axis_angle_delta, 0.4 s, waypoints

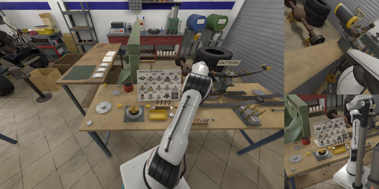R 468 -674 94, 0 7 -100, 2 -100 -7, 13, tips 24 42 154, 25 89 156, 9 64 89, -15 61 79, -31 60 72. Base. Camera 16 118 720, 66 -31 -69, -42 -91 0

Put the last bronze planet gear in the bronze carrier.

position: 1.3 16.6 0.6; rotation: -0.59 0.58 0.56 4.1; gripper: 0.0; thumb: 0.2 1.6 -0.6; index: 0.3 -1.6 -0.7; middle: 0.0 0.0 0.0; ring: 0.0 0.1 0.0; little: 0.1 0.0 0.0
base: 0.0 0.0 0.0
